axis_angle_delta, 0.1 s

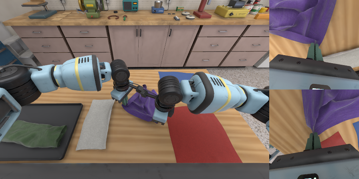R 387 -105 900, 2 2 -100, 94 -35 1, 3. L 486 51 892, -2 -4 -100, -83 55 0, 3. Base. Head 0 49. Camera 170 0 1356, 66 0 -75, 0 -100 0

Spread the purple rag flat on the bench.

right position: 0.4 -0.1 2.6; rotation: 1.00 0.00 0.00 0.5; gripper: 0.6
left position: -0.3 0.3 2.9; rotation: -0.20 0.00 0.98 2.5; gripper: 0.6
base: 0.0 0.0 0.0
